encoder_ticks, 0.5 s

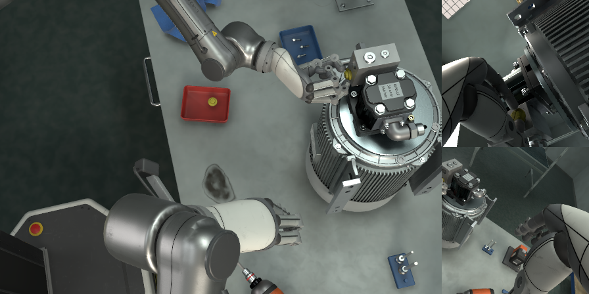R joints 87 68 -48 112 -102 95 -119, 556 -181 675, 0 0 -100, 100 0 0, 104, tips 9 -10 133, 25 112 135, 7 113 135, -11 113 131. L joints 76 47 -101 91 119 41 -113, 836 124 432, 100 -3 -1, 3 100 -9, 8, tips 17 -33 123, 18 -67 125, 6 -47 80, -11 -44 71. Torso joints 883. Camera 519 -333 1492, 4 33 -94, 97 -22 -4
3041,2824,1504,3319,893,3133,690,104,9,-10,133,25,112,135,7,113,135,-11,113,131,2918,2586,894,3078,3405,2514,766,8,17,-33,123,18,-67,125,6,-47,80,-11,-44,71,883

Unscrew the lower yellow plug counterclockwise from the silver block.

3041,2824,1505,3317,893,3133,689,104,9,-10,133,25,112,135,7,113,135,-11,113,131,2766,2512,1029,2986,3246,2728,1136,0,18,-42,120,20,-61,121,7,-47,75,-11,-44,66,882
